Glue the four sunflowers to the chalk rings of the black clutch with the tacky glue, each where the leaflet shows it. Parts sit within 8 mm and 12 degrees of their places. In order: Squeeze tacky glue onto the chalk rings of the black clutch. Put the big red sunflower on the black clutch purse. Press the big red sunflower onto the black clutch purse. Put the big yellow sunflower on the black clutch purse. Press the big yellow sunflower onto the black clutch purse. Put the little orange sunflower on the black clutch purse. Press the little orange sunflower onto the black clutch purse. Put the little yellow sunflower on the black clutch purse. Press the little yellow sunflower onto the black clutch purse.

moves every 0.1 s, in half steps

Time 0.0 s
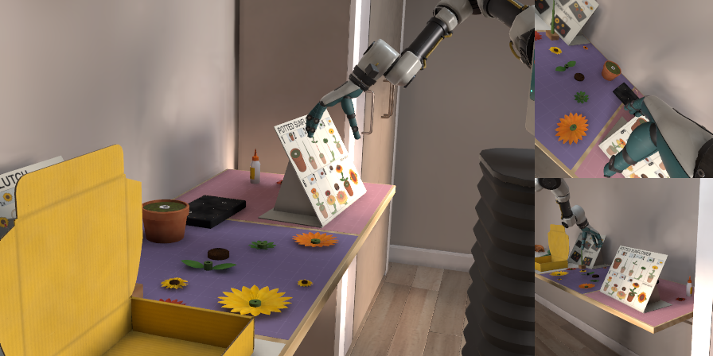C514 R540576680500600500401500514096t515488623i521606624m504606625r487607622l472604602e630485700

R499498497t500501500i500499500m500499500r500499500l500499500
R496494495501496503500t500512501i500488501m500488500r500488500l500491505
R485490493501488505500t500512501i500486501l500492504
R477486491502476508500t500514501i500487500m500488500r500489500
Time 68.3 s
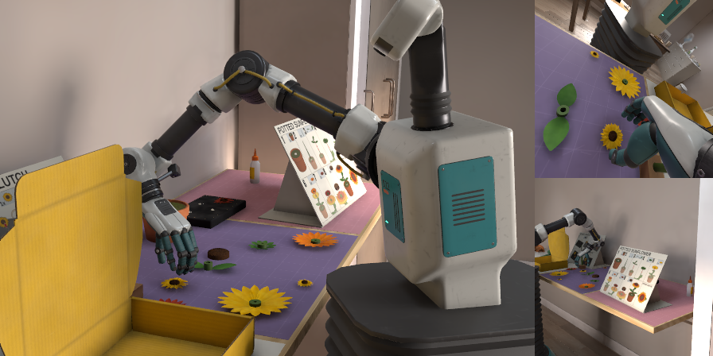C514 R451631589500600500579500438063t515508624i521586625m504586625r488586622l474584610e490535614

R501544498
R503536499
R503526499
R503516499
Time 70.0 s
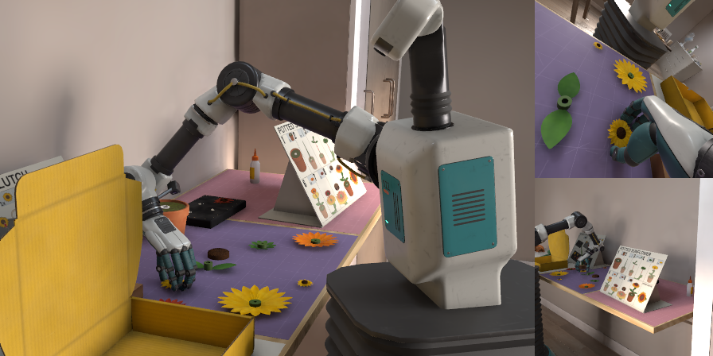C514 R450639589500600500579500438051t515513624i521579625m504579625r488572622l472590609e486540612

Ri500498500
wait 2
R503492499
R503484499
R503470499
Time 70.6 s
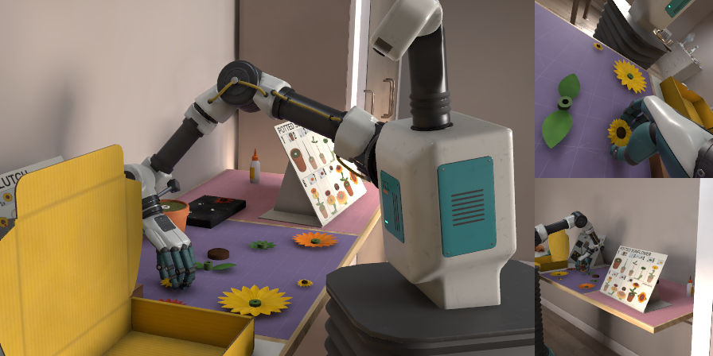C514 R450638589500600500579500439050t515514625i521579625m504579625r488574622l472590609e487539613

R503460499
R498452508500494504500
R492452521499486509500
R484458535498478515500
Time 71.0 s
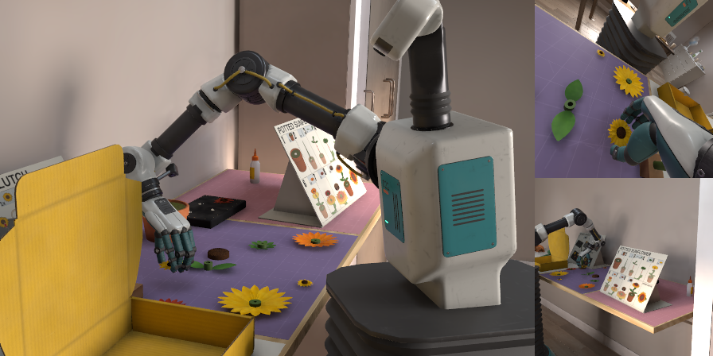C514 R449629592495600499583503444050t515514625i521579625m504579625r488574622l472590609e490535615

R480466544497470517500
R479472550498468518500
R479472553500466519500
R480470556500466519500
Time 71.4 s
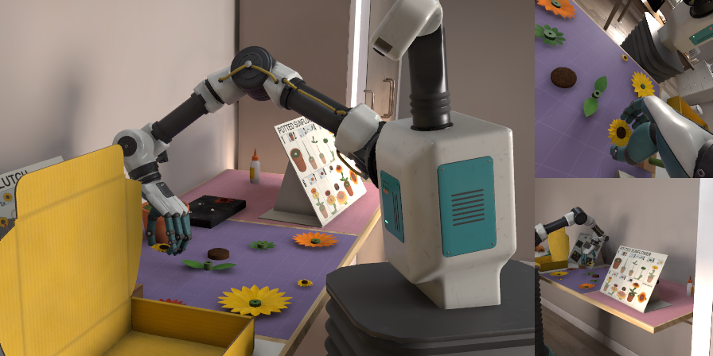C514 R443624603483598495592514464050t515514625i521579625m504579625r488574622l472590609e493533618

R482468557501466517500
R483468558502466515500
R485466559502466515500
R487464563503466514500
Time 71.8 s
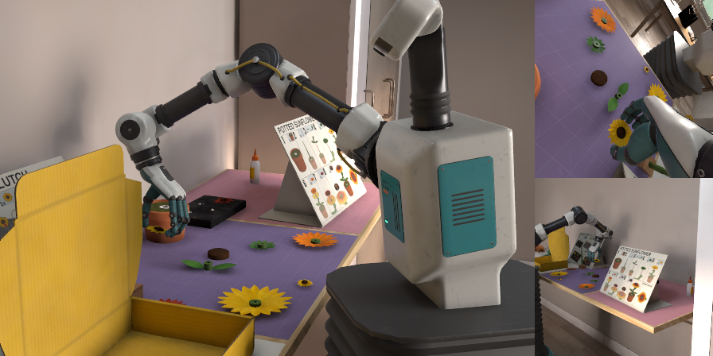C514 R439617615473596489596526488050t515514625i521579625m504579625r488574622l472590609e497532622

R488464565504466512500
R493464569505464510500
R496460572506464509500
R500460573507464507500
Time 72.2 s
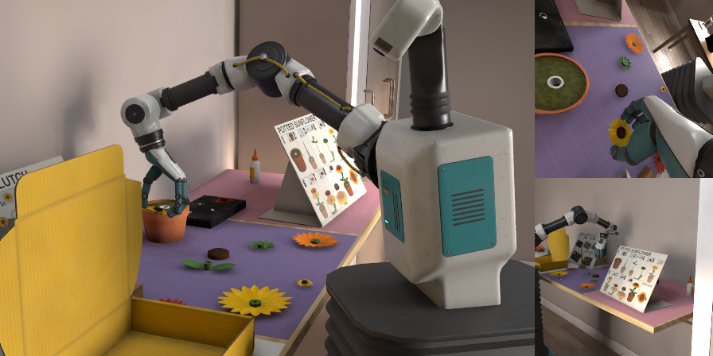C514 R436610630470594485594532513050t515514625i521579625m504579625r488574622l472590609e501531626

R504458578507462507500
R509458581509464505500
R514456584509464501500
R521456585510464499500
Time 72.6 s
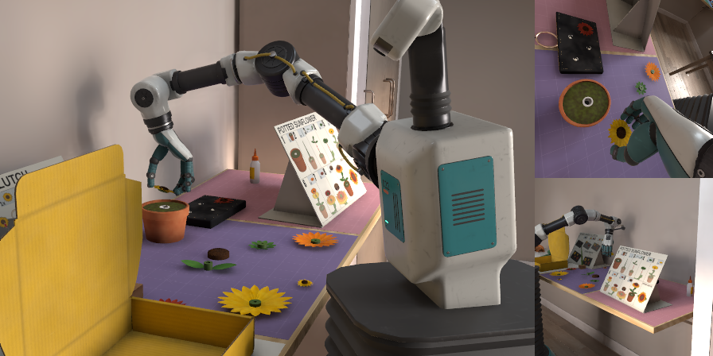C514 R438602647472594482586533540050t515514625i521579625m504579625r488574622l472590609e506531631

R527456589509464496500
R536456590509466494500
R542458592508466491500
R549464589507468488500
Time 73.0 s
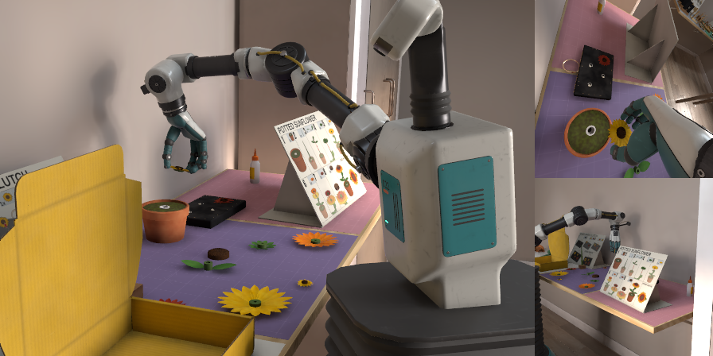C514 R445594667481596480574528561050t515514625i521579625m504579625r488574622l472590609e511532635

R551474590506470487500
R540500583509468489500
R522528575511466493500
R507552565515464495500
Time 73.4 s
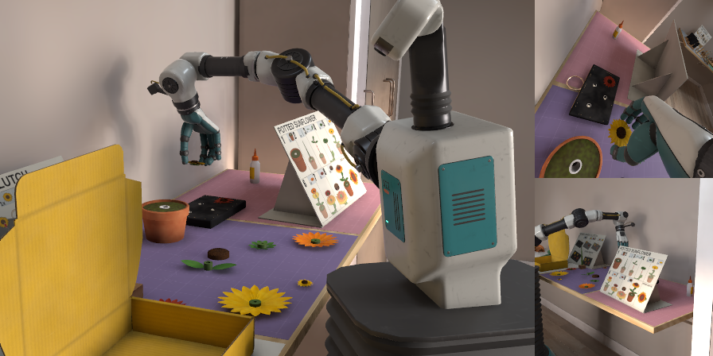C514 R452596684491598483559519579050t515514625i521579625m504579625r488574622l472590609e514535639

R498564557515464498500
R495564551514464499500
R497562547514464499500
R501558545515464498500
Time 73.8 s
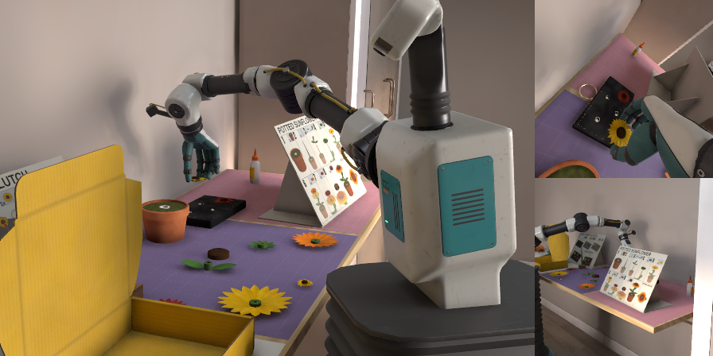C514 R450610696497600491537510592050t515514625i521579625m504579625r488574622l472590609e514542642

R502556543515466498500
R502546534513470498500
R503538525508474498500
R502526515505482499500
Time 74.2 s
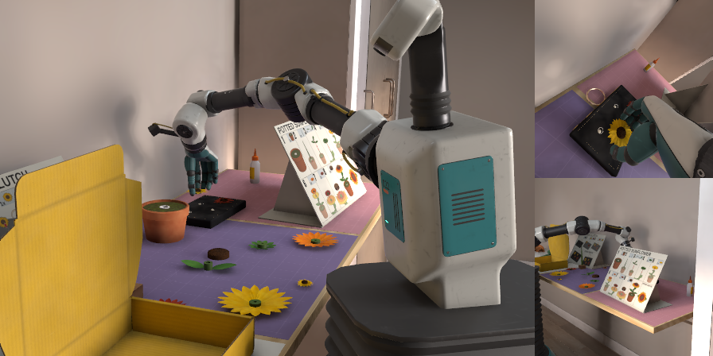C514 R450620703500600498517502598050t515514625i521579625m504579625r488574622l472590609e515547644

R504514509505488499500
R503504502
hold
hold
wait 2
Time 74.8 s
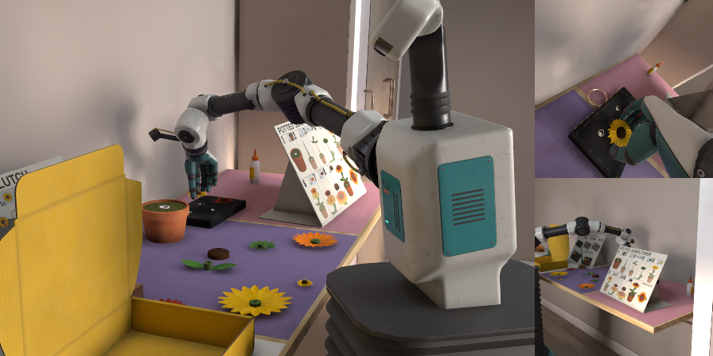C514 R450622705500600500514500599050t515514625i521579625m504579625r488574622l472590609e515548644

hold
R506494494
hold
hold
hold
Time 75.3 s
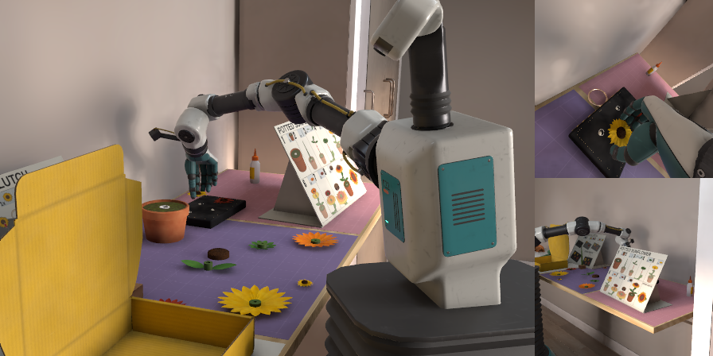C514 R450622704500600500514500599050t515514625i521579625m504579625r488574622l472590609e516548644

R496514500
R484530500
R478540501502500501500
R481540500
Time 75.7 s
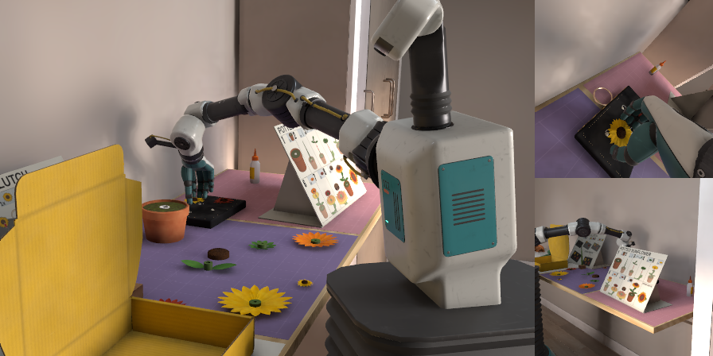C514 R447627705500600500514500599050t515514625i521579625m504579625r488574622l472590609e509551641

R491532499
R499520497
R505510496
R505502496
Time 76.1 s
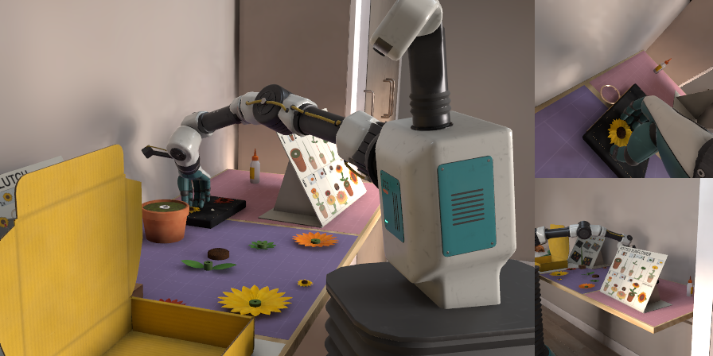C514 R445633705500600500514500599050t515514625i521579625m504579625r488574622l472590609e506555639

R505498496t501504500i500497500m500498500r500499500
Rt501503500i500498500
Rt500501500i500499500m500499500r500500499
Rt500499500i500501500m500501500r500502500l500501500
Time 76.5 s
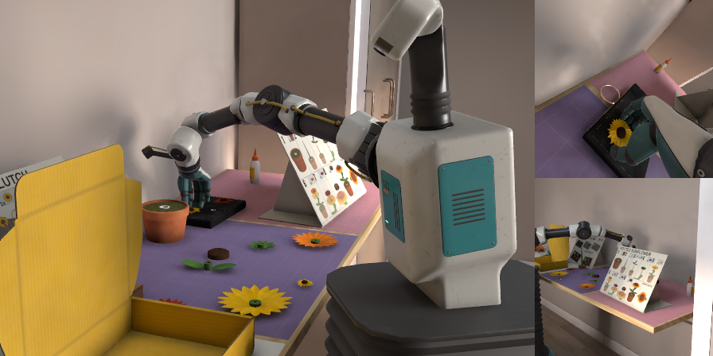C514 R445634705500600500514500599050t515514625i521579626m504579625r488573621l472591609e505555639

Rt500497500i500504500m500504500r500504500l500503499
Rt500494500i500505500m500506500r500506500l500505498
Rt500491500i500507500m500507500r500513500l500505498
Rt500490500m500506500l500501500
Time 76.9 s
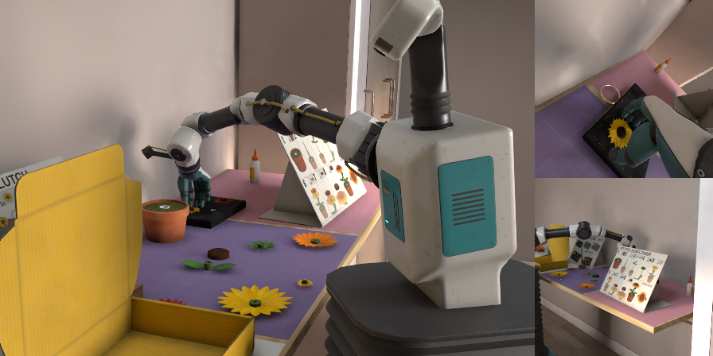C514 R445634705500600500514500599063t515508625i521586626m504585625r488584622l472595607e505555639

Rt500492500m500505500l500497501
Rt500495499l500495502
Rt500499500m499503500
Rt500503500
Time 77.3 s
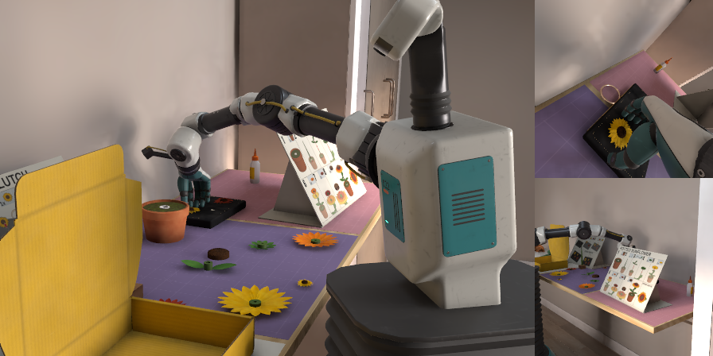C514 R445634705500600500514500599070t515503624i521587626m504589625r488588622l472590609e505555639

hold
Rt500503500
Rt500504500i500499500m500499500
R505492496t500503500
R505486496t500501500i501500500m501500500r500501500l500501500
R505474496t500498500i500502500r500502500l500502499
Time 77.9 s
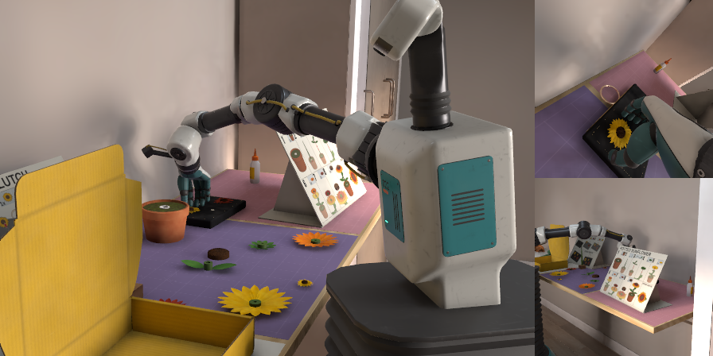C514 R445633705500600500514500599067t515506624i521587626m504589625r488588622l472590609e506555639

R505462496i500503500m500501500r500502500
R505454496t500498500
R505454496
R507464497
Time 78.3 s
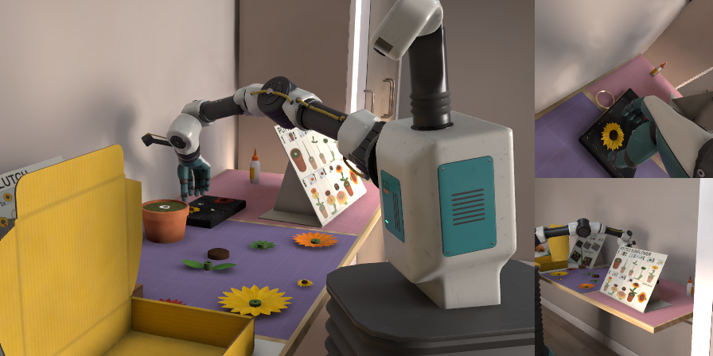C514 R445624705500600500514500599070t515504624i521590626m504589625r488590622l473588609e508551640

R507480497
hold
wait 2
Rt500498500i499502500m500495499r500499500
Rt500493500i498508500m500478491r500484496l500498501
